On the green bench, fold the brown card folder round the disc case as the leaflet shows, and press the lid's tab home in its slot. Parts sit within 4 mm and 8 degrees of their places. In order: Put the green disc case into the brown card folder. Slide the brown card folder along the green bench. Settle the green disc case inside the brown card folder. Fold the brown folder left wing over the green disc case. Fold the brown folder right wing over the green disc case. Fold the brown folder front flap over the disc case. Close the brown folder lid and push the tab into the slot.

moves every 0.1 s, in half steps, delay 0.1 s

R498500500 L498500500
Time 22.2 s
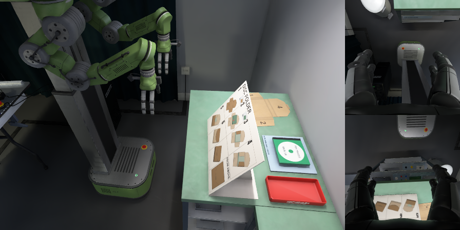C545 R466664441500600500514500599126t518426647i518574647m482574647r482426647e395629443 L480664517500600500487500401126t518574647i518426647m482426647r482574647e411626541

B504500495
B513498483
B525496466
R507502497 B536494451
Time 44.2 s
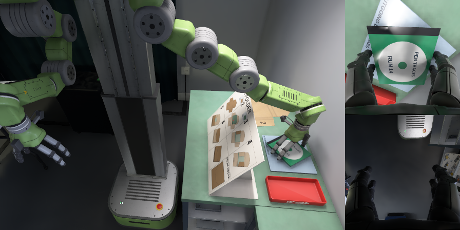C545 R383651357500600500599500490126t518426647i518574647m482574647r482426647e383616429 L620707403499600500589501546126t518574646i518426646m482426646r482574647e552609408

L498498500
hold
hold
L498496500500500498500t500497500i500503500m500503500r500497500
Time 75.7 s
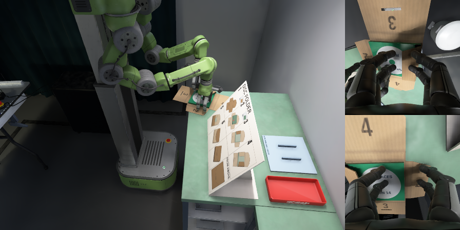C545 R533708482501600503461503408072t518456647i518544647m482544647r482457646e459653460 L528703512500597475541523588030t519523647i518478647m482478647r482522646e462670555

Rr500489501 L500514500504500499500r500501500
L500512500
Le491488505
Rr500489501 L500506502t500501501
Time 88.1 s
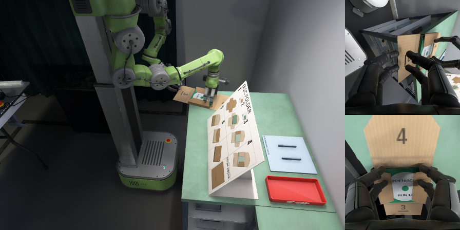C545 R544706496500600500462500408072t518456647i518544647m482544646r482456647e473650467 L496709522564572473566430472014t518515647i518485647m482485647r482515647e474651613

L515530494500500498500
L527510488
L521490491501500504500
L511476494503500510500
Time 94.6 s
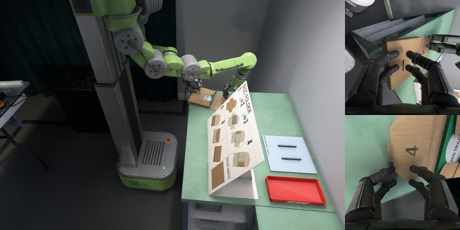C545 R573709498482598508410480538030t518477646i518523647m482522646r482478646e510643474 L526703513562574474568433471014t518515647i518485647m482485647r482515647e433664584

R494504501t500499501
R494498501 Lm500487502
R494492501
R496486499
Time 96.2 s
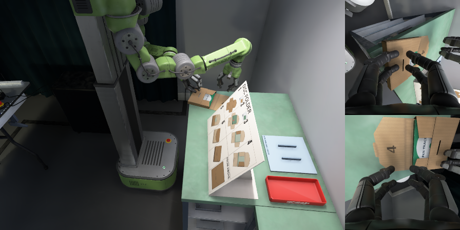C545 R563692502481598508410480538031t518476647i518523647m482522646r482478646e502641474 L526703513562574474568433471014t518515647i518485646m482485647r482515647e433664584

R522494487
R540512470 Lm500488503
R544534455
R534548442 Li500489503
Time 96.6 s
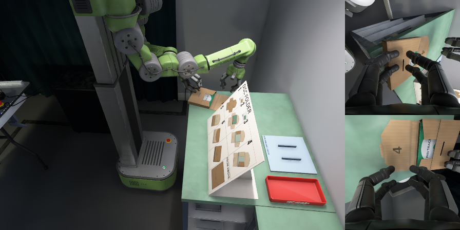C545 R570694497480598508410479538031t518476647i518523647m482522646r482478646e508639473 L526703513562574474568433472014t518515647i518485647m482485647r482515647e433664584

R519558437
R502564445
R492560461 Li500489502
R491542479
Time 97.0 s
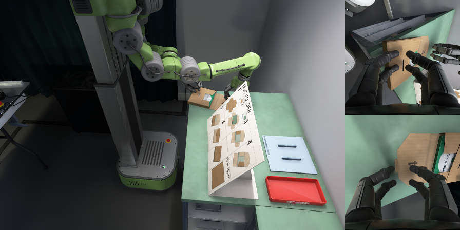C545 R572707486480598508410478538031t518476647i518523647m482522646r482478646e508644468 L526703513562574474568433471014t518515647i518485647m482485647r482515647e433664584

R497520490
hold
Rt500499500
hold
hold
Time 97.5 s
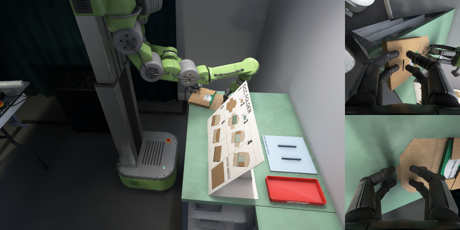C545 R572709485481598508410479538029t518478646i518523647m482522646r482478646e508645467 L526703513562574474568433471014t518515647i518485647m482485647r482515647e433664584

R501496510503502504500
R509492523503502508500
R519492548506500513500
R525492561509500517500
R517492548506500511500
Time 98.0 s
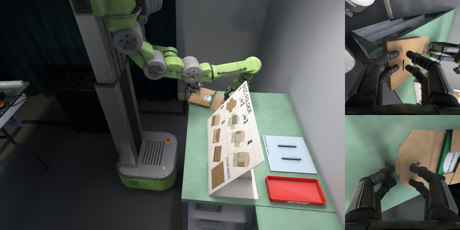C545 R574708492474596511412472538030t518477647i518523647m482522646r482478646e518637471 L526703513562574474568433471014t518515647i518485647m482485647r482515647e433664584

R505496523503500504500
R493506507e500498502 Le500516500
R490512503e494506501 Le500514500
R486510504e490510501 Lm500487503
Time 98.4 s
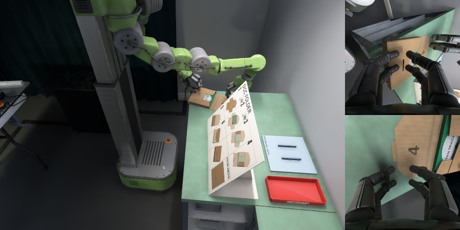C545 R575709497470595513413468537030t518477646i518523647m482522646r482478646e520634473 L526703513562574474568433471013t518515647i518485646m482485647r482515647e433666584

R486506504e490514499
R484506504e488518500
R484506504 Li500489503
R488504502t500498501
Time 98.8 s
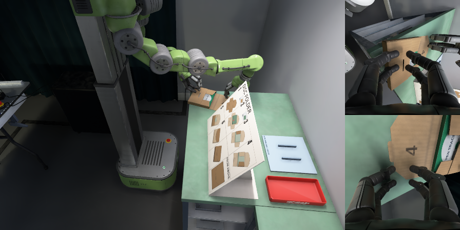C545 R573709498471595512413469537029t518478646i518523647m482522646r482478646e517637473 L526703513562574474568433471014t518515647i518485646m482485647r482515647e433665584

hold
R494500499
R494496499
R494490499t500499501
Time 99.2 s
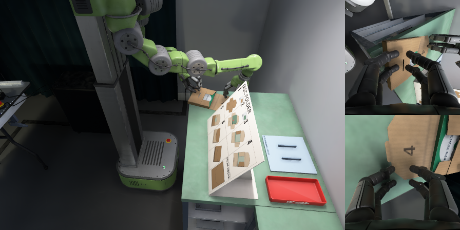C545 R572708498471595512413468537031t518476647i518523647m482522646r482478646e516637473 L526703513562574474568433471014t518515647i518485646m482485647r482515647e433665584

R496484501
R496476501
R494472503t500501500
R488466504500500502500t500501499
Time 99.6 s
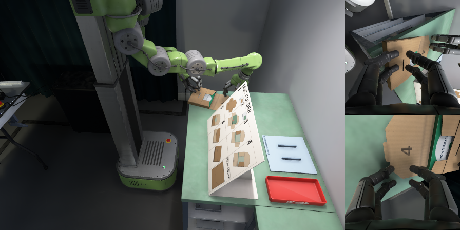C545 R572705498471595513413468537031t518476647i518523647m482522646r482478646e515637473 L526703513562574474568433471014t518515647i518485646m482485647r482515647e433665584

R485462506t500501499
R479460507
R475462508
R473468508
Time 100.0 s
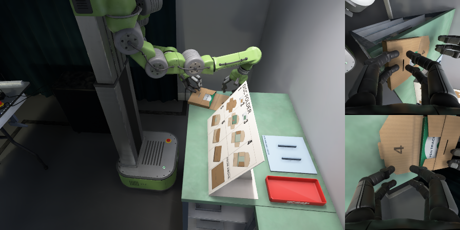C545 R568697500471595513413468537030t518477646i518523647m482522646r482478646e511636473 L526703513562574474568433471014t518515647i518485646m482485647r482515647e433665584

R475474508
R479480509
R485486506500500500500
R500490498498500498500
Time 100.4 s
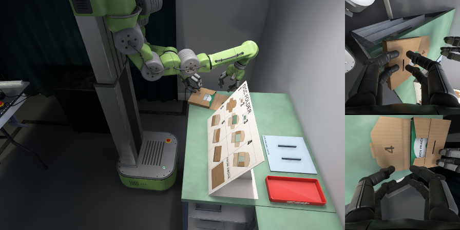C545 R564692502471595513413468537030t518477646i518523647m482522646r482478646e508635474 L526703513562574474568433471014t518515647i518485646m482485647r482515647e433665584

R519492489497500494500 Lm500487504
R536508472497500490500
R542532457496500488500
R532550445496500488500
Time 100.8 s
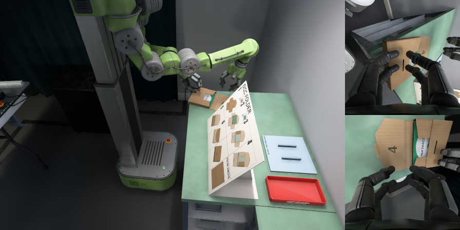C545 R569693498475596511412473538030t518477646i518523647m482522646r482478646e510636472 L526703513562574474568433471014t518515647i518485647m482485647r482515647e433665584

R517558439496500488500
R500566445497500492500
R492562459 Lm500487503
R493544477
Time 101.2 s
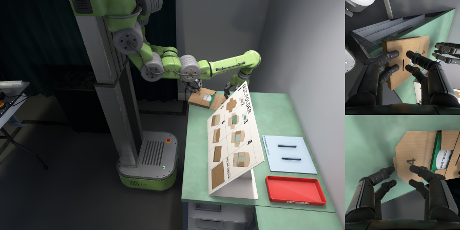C545 R572705487480598509410479538030t518477646i518523647m482522646r482478646e508643468 L526703513562574474568433471014t518515647i518485647m482485647r482515647e433665584

R497522490
hold
hold
hold
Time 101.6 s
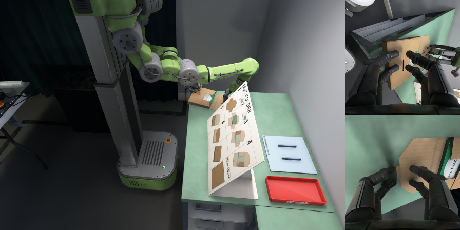C545 R571709485481598508410479538030t518477646i518523647m482522646r482478646e507645467 L526703513562574474568433471014t518515647i518485647m482485647r482515647e433665584

R503496508503500506500
R511492521503500510500
R520492539506500513500
R524494555509500517500
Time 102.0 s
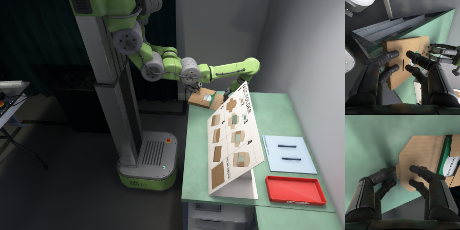C545 R573708488477597510411475538030t518477646i518523647m482522646r482478646e514640469 L526703513562574474568433471014t518515647i518485647m482485647r482515647e433665584

R518498550506500515500
R502504530503502508500
R490508512502502502500
R486506504502500500500
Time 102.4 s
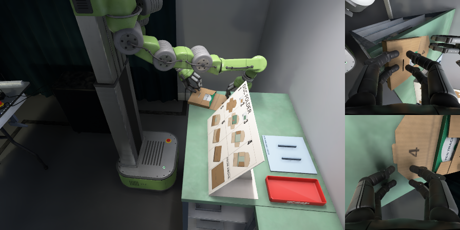C545 R575709497468594513414465538029t518478646i518523647m482522646r482478646e521632473 L526703513562574474568433471014t518515647i518485647m482485647r482515647e433665584

R484506504t500499501
R483506507
R482504505t500498501
Li500489504
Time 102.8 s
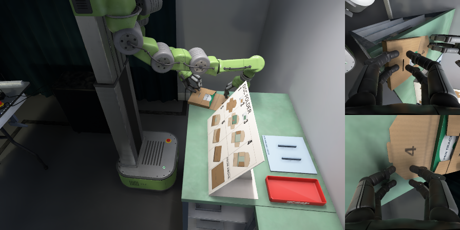C545 R573709498469594513414466537029t518478646i518523647m482522646r482478646e518635473 L526703513562574474568433471014t518515647i518485647m482485647r482515647e433665584

R490504499
R492500499t500499501
R494496499 Li500489503
R496492499
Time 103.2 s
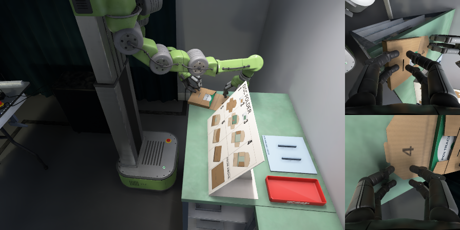C545 R572708498469594513414466537032t518475647i518523647m482522646r482478646e518635473 L525703513562574474568433471014t518515647i518485647m482485647r482515647e433665584

R496488499t500502500
R496486501
R496488501t500504499
hold
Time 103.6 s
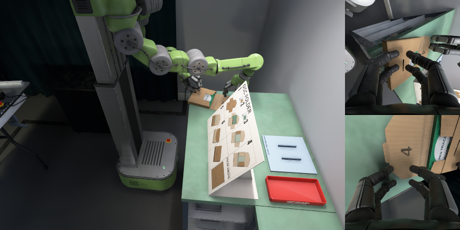C545 R572706498468594514414465537033t518474648i518523647m482522646r482478646e517635473 L525703513562574474568433471014t518515647i518485647m482485647r482515647e433665584

Rt500505499
hold
Rt500506498
R496498501 Li500489502
R496492501503500504500t500507498
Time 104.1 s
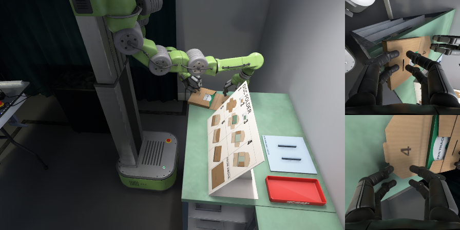C545 R572705498468594514414465537033t518475647i518523647m482522646r482478646e517635473 L525703513562574474568433471014t518515647i518485647m482485647r482515647e433665584

R494486501503500506500
R492482501503502508500t500507498
R488478504503502508500t501508498
R484472504 Li500489503
